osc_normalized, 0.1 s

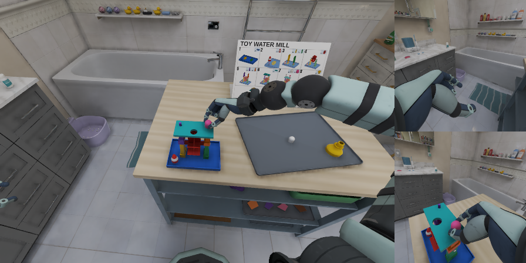R 477 -127 185, -15 62 -77, 97 25 1, 9, tips 14 24 105, 13 53 105, 6 38 53, -9 36 47. L 379 408 152, 47 -57 -68, -77 -64 1, 30, tips 13 -10 104, 12 -69 105, 5 -36 62, -9 -34 55. Base. Head -12 48. Camera 130 -16 548, 65 -14 -74, -21 -98 0

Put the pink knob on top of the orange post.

[0.000, 0.000, -0.005, 0.000, 0.000, 0.000, 1.00, -0.001, -0.009, 0.003, -0.005, 0.009, 0.006, 0.000, 0.000, 0.000, 0.000, 0.000, 0.000, 0.000, 0.000, 0.000, 0.000, 0.000, 0.000, 0.24, 0.000, 0.000, 0.000, 0.000, 0.000, 0.000, 0.000, 0.000, 0.000, 0.000, 0.000, 0.000, 0.000, 0.000, 0.000, 0.000, 0.000]
